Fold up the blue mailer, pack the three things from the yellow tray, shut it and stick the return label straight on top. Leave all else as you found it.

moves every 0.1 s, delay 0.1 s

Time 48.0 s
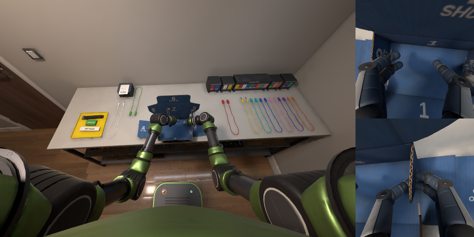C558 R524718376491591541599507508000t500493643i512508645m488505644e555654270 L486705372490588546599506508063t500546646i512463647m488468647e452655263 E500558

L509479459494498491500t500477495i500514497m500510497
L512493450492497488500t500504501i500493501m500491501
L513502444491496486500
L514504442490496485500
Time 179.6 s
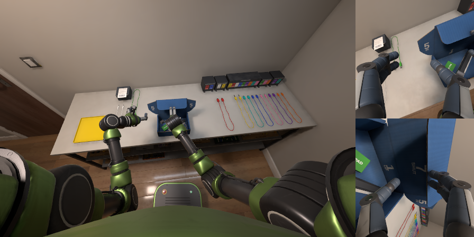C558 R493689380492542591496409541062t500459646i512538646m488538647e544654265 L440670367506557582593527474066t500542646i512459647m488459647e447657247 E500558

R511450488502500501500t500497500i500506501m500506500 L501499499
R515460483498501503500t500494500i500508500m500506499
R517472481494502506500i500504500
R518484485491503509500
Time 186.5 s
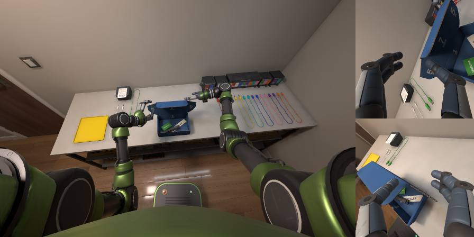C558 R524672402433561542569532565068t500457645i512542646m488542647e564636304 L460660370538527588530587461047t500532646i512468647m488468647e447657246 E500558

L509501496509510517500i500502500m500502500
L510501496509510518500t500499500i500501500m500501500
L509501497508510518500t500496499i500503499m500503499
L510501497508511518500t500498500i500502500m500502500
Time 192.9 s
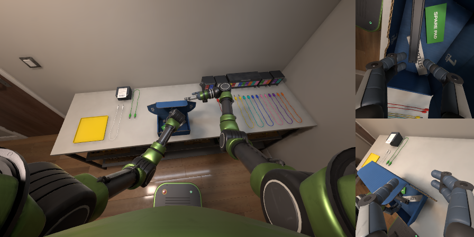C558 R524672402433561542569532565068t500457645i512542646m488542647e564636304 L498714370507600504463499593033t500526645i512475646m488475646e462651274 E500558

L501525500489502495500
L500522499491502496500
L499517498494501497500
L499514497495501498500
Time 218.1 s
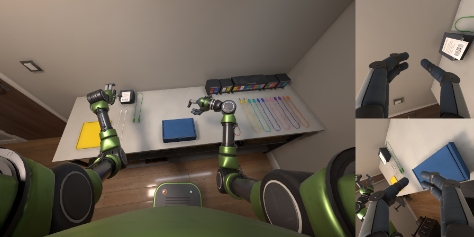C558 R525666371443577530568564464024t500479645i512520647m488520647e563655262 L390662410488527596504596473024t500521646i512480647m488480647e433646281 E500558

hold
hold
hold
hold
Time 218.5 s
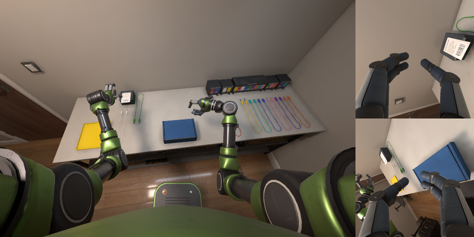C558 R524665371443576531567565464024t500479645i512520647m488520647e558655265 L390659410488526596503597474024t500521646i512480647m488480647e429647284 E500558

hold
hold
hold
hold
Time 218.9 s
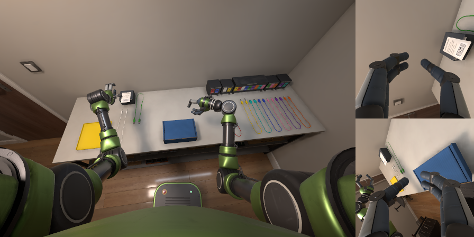C558 R524666371443577530568564464024t500479645i512520647m488520647e561655264 L390661410488527596503596473024t500521646i512480647m488480647e431646283 E500558

hold
hold
hold
R500501501 L500501501
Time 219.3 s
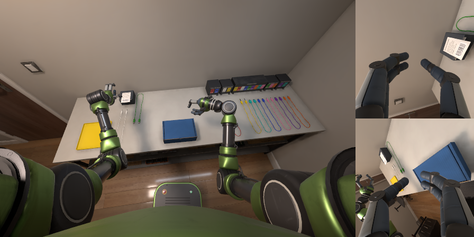C558 R524665372443576530567565464024t500479645i512520647m488520647e559655265 L390660410488526596503596474024t500521646i512480647m488480647e430647284 E500558

R499505500e500505501 L500505500e500505501
R500512498e500513501 L500512498e500513501
R501520497e500521501 L501520497e500521501
R501527498e500525501 L501526498e500525500
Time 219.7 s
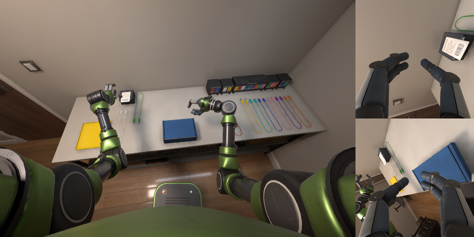C558 R524666371443577530568564464024t500479645i512520647m488520647e560654264 L390661410488526596503596474024t500521646i512480647m488480647e430646283 E500558

R501531499e500526500 L501530499e500526500
R500530500e500525501 L500529500e500525501
R500526499e500525501 L500526499e500524501
R500523499e500524502 L500522499e500524501
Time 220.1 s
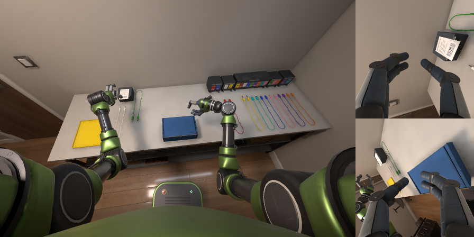C558 R524667371443576530567564464024t500479645i512520647m488520647e560654264 L390663410488526596503596474024t500521646i512480647m488480647e430646283 E500558

R501523499e500524501 L501523498e500524501
R501523499e500524502 L501522499e500524502
R501523499e500524502 L501523499e500524502
R501524499e500525502 L500523499e499524502
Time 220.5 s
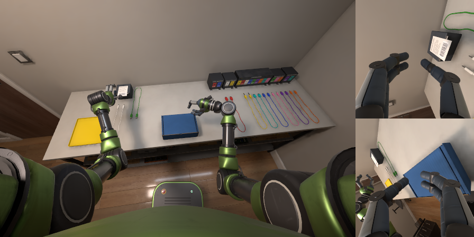C558 R524667371443576530567564464024t500479645i512520647m488520647e560654264 L390662410488526596503596474024t500521646i512480647m488480647e430646283 E500558

R500521499e500525502 L500521499e499524502
R500516499e500522503 L500515499e499522502
hold
hold
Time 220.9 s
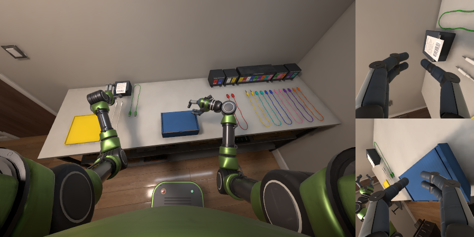C558 R524666371443576530567564464024t500479645i512520647m488520647e560654264 L390661410488526596503596474024t500521646i512480647m488480647e430646283 E500558

hold
hold
hold
L501502499
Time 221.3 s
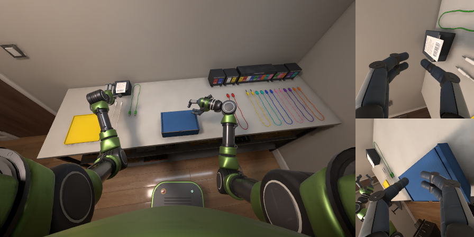C558 R524665371443576530568564464024t500479645i512520647m488520647e560655265 L390660410488526596503596474024t500521646i512480647m488480647e430647284 E500558

L501514501
L500528503
L500538504
L500539504
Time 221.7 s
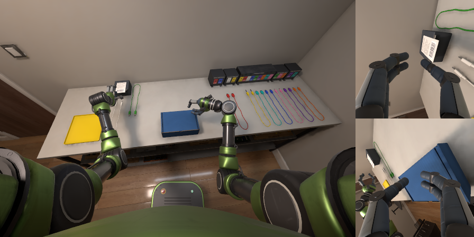C558 R524665371443576530567564464024t500479645i512520647m488520647e560655265 L390667411488526596503596474024t500521646i512480647m488480647e430647284 E500558

L500527503
hold
hold
L501499498
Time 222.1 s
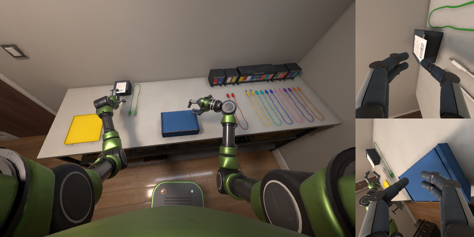C558 R524665371443576530567564464024t500479645i512520647m488520647e560655265 L390676412488526596503596474024t500521646i512480647m488480647e430647284 E500558

hold
L500501501
L499512510
L498522521
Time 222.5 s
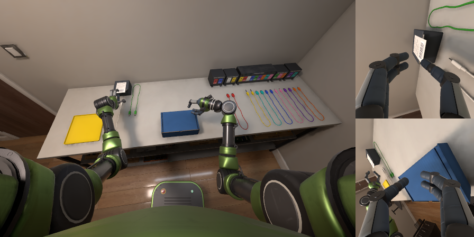C558 R524665371443576530567564464024t500479645i512520647m488520647e560655265 L390676413488526596503596474024t500521646i512480647m488480647e430647284 E500558

L497525527
L496520528
L497512526
L498505523
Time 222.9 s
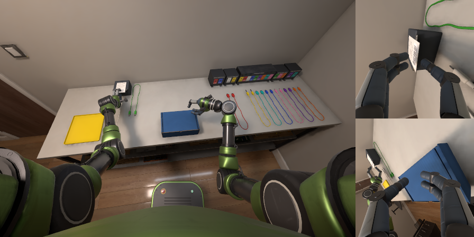C558 R524666371443576530568564464024t500479645i512520647m488520647e560655264 L388685423488526596503597474024t500521646i512480647m488480647e427639295 E500558

L499500515
L500499507
L501499501500500499500
Lt500496500i500505500m500505500
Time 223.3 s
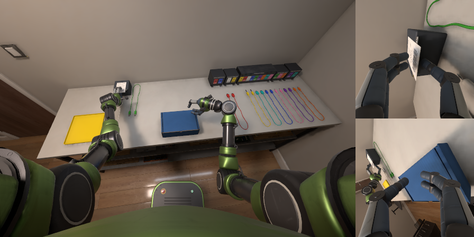C558 R524665371443576530567564464024t500479645i512520647m488520647e560655264 L388686427488526596503596474024t500521646i512480647m488480647e425636300 E500558

Lt500495500i500506500m500506500
L500499498t500495500i500506500m500506500
Lt500495500i500506500m500506500
Lt500495500i500506500m500506500
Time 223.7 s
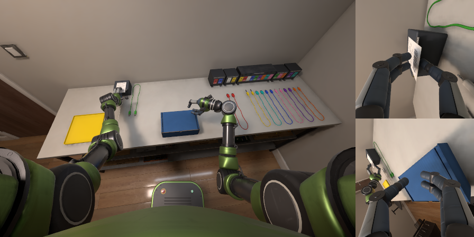C558 R524665371443576530567564464024t500479645i512520647m488520647e560655264 L388686428488526596504596474014t500516646i512485647m488485647e425635300 E500558

Lt500495500i500506500m500506500
Lt500495500i500506500m500506500
Lt500495500i500506500m500506500
Lt500495500
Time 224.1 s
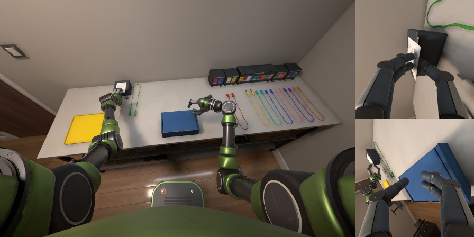C558 R524665371443576530567564464024t500479645i512520647m488520647e560655264 L388686427488526596504596474001t500510646i512492647m488492647e425635300 E500558

Lt500496498i500504498m500504498
Lt500489494i500510495m500510495
Lt500482490i500515492m500515492
Lt500480489i500516492m500516492
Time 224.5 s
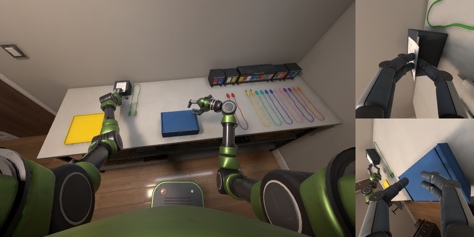C558 R524665371443576530567564464024t500479645i512520647m488520647e560655264 L388685428488526596504597474000t500508645i512494647m488494647e425635300 E500558

Li500516492m500517492
Li500516492
hold
hold
L501500493
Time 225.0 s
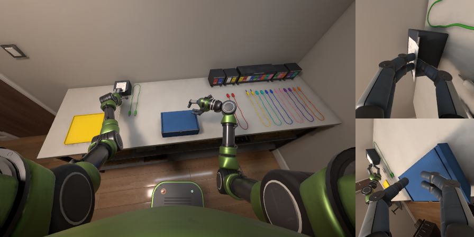C558 R524665371443576530567564464024t500479645i512520647m488520647e560655264 L388685428488526596504597474000t500507644i512494646m488494647e425635300 E500558

L502500487
L503498478
L504494472
L504489471t500485492i500519490m500519489
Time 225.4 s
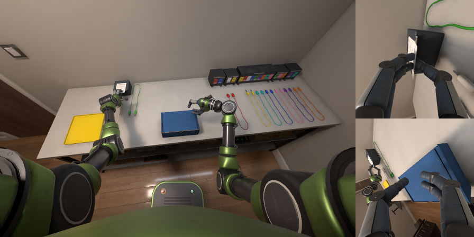C558 R524666371443576530567564464024t500479645i512520647m488520647e560655264 L388685423488526596504597474000t500504643i512493647m488493648e426638296 E500558

L504483474t500488494i500520489m500521488
L503470480t500494498i500523487m500523487
L502457486
L501448489
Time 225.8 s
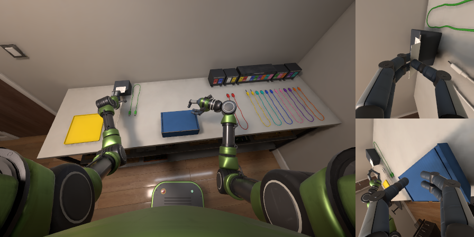C558 R524665371443576530567564464024t500479645i512520647m488520647e560655265 L389678415488526596504596474000t500501640i512492648m488492648e429645287 E500558

L501448490
L501463493
Lt500494499m500523487
hold
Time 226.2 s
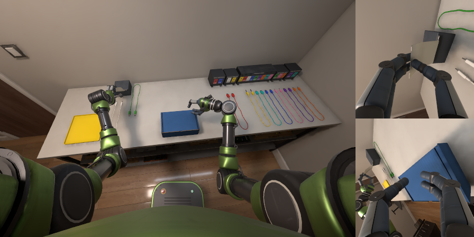C558 R524665372443576530567564464024t500479645i512520647m488520647e560655265 L390662412488526596504596474000t500501641i512492648m488492648e429646285 E500558

hold
hold
hold
hold
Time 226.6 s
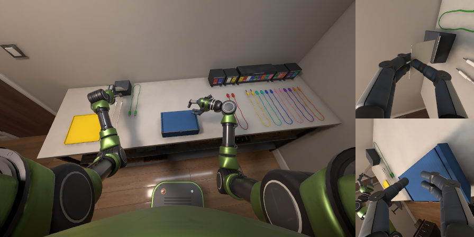C558 R524665371443576530567564464024t500479645i512520647m488520647e560655265 L390662412488526596504596474000t500502641i512492648m488492648e430646285 E500558

L501498499t500494499i500523486m500523486
hold
hold
hold
L521497489501499501500t500495499i500524486m500524485
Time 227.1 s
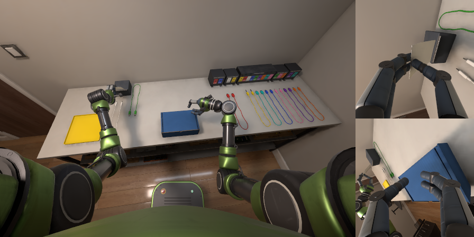C558 R524665371443576530567564464024t500479645i512520647m488520647e560655265 L390662412488526596504596474000t500502641i512492648m488492648e430646285 E500558

L541496479501498501500
L556496471501497500500
L559495470500497500500
L559495470
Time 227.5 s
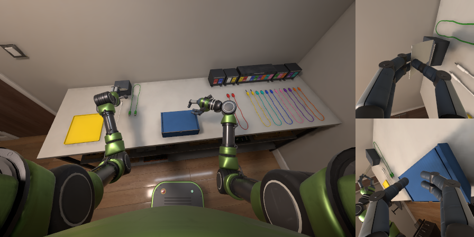C558 R524665371443577530568564464024t500479645i512520647m488520647e560655264 L401661407486526596504597475000t500502641i512492648m488493648e436650278 E500558

L559496471500498499500
L558497471
L558498471499499499500
L558497470
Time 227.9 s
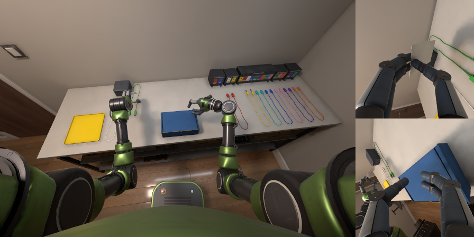C558 R524665372443576530567564464024t500479645i512520647m488520647e560655265 L422660397483526595505597474000t500502642i512492648m488493648e444654267 E500558

L558497470499500499500
L558498471499501499500i500525485m500525485
L558499471
L558499471499502499500
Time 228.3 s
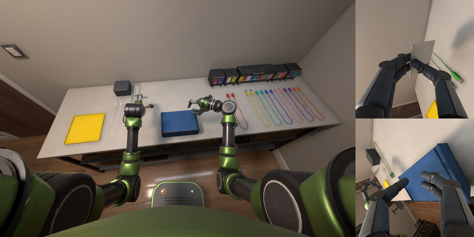C558 R524665372443576530567564464024t500479645i512520647m488520647e559655265 L443659386483528595506596473000t500502642i512492648m488493648e448656257 E500558

L558499470499502499500
L557500470499502500500
L557500471499502500500i500525484m500525483
L557500471499503500500
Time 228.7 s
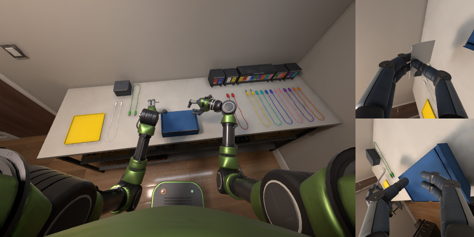C558 R524665372443576530567564464024t500479645i512520647m488520647e559655265 L464659376485529594506596472000t500502642i512493648m488493648e449657251 E500558

R500499499 L558500471499503500500
L558501470499503500500
L558502470499503501500
L557502471
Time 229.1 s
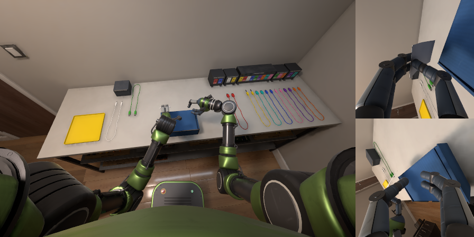C558 R524665372443576530567564464024t500479645i512520647m488520647e559655265 L485659366487530595505595470000t500502642i512493648m488493648e450657249 E500558

L554502473500502501500
L537501480
hold
L504500497500501500500
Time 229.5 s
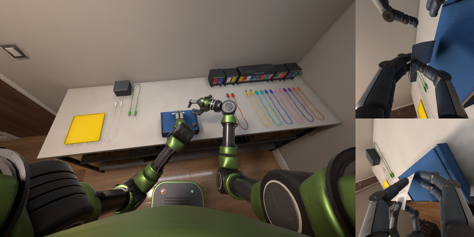C558 R524665372443576530567565464024t500479645i512520647m488520647e559655265 L504660357489530595503595470000t500502642i512493648m488493648e453657251 E500558

L499500499
hold
hold
hold
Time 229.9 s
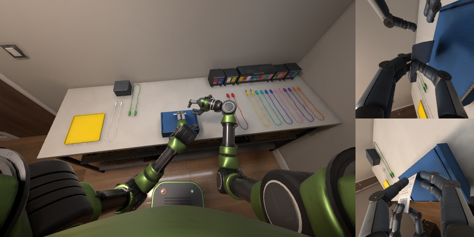C558 R524665372443576530567565464024t500479645i512520647m488520647e559655265 L505660356490530595503595470000t500502642i512493648m488493648e454657251 E500558

hold
L499500500
hold
hold
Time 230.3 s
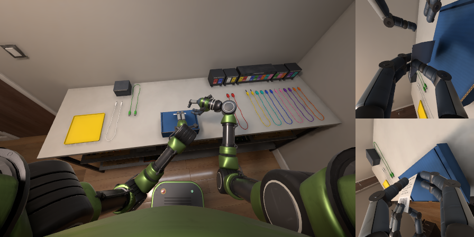C558 R524665372443576530567565464024t500479645i512520647m488520647e559655265 L505661356490530595503595470000t500502642i512493648m488493648e453657251 E500558

L499499499
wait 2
L499509497498501500500
R497500499 L499518495497501499500
R481506500 L499524491496501499500
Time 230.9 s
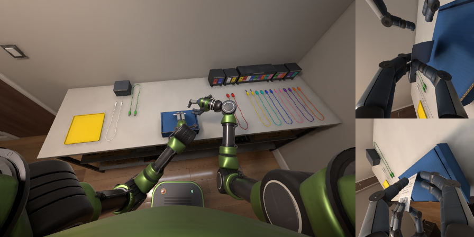C558 R524665372443576530567565464024t500479645i512520647m488520647e559655265 L505662356490532594503595469000t500502642i512493648m488493647e453657251 E500558

R465513501 L500524488495500499500
R459517501 L500523487494500499500
R463518499 L500522489493500500500
R469518498 L500521492493500500500
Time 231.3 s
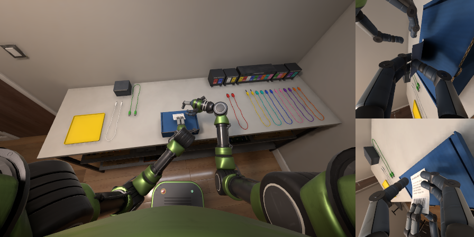C558 R513670372443577530568564464024t500479645i512520647m488520647e558655264 L505671352491538592504593463000t500502642i512493648m488493647e451657249 E500558

R474516497 L500519494494500499500
R483511497 L500512496496500499500
hold
hold
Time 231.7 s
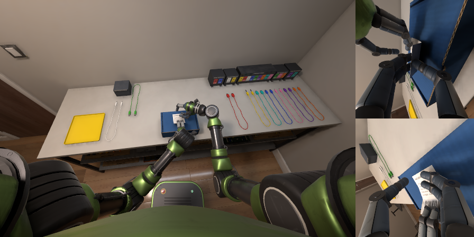C558 R505675372443577530568564464024t500479645i512520647m488520647e556655263 L505678350491544589504590456000t500502642i512493648m488493647e451657248 E500558

hold
R498506499
R497512499
R497517498
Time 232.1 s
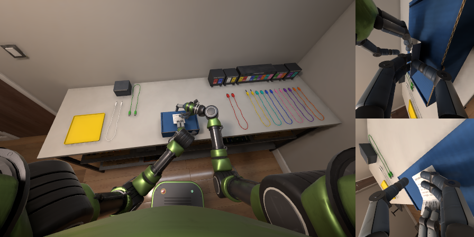C558 R504678372443576530567565464024t500479645i512520647m488520647e556655263 L505678350491544589504590456000t500502642i512493648m488493647e451657248 E500558

R498516498
R499512499m500501500
Ri500504501 Lt500495499i500519490m500518490
Ri500506501m500506501 L500498500t500498500i500507497m500507497
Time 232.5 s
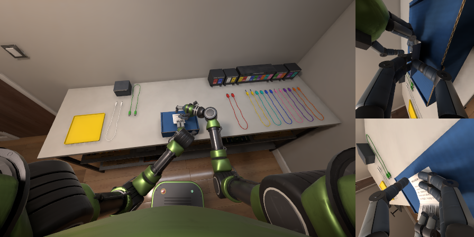C558 R504680372443577530568564464019t500479645i512515645m488514645e556655263 L505678351491544589504590456000t500503642i512493648m488493647e450657249 E500558

Ri500508502m500508502 L500497501t500501500i500499500m500499500
Ri500509502m500510502 L500496501t500502500i500498500m500498500
Ri500511503m500511503 L500496502t500500499i500501499m500501499
R498509499i500511503m500512503 L500496502t500500499i500500499m500500499
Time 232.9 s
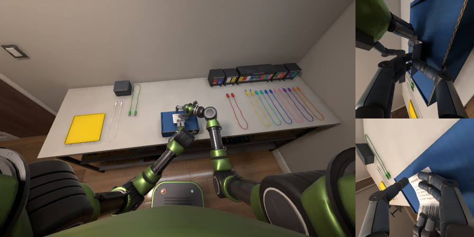C558 R504680372444577530568564464019t500479645i512515645m488515645e556655264 L505677351491544589504590456000t500505642i512491648m488491648e451657249 E500558

R498509499i500512503m500512503 L499495502t500503500i500497500m500497500
Ri500513503m500513503 L499495502t500515502i500487499m500487499
R498509499500500501500i500514503m500514503 L499496502t500511502i500494499m500494499
Ri500514504m500515503 L500496502t500519502i500490499m500490499
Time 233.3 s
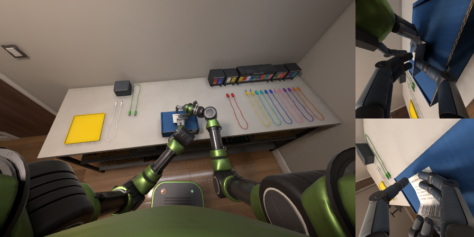C558 R504680372444577530568564464020t500479645i512516645m488516645e556655264 L505675352491544589504590456015t500516644i512484647m488484647e452657250 E500558

Ri500515504 Lt500517502
Ri500516504m500515503 L500498501t500516501
Ri500516504m500516504 Lt500512501i500498500
Ri500517504m500516504
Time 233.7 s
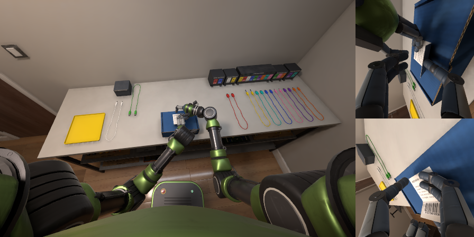C558 R504680373444577531568564464021t500479645i512517645m488517646e556655264 L505674352491544589504590456033t500528645i512478647m488478647e452657251 E500558

Rm500517504 Lt500506501
Ri500518504m500517504 Lt500504502
Rm500518504 Lt500502502
Ri500519504 Lt500501502
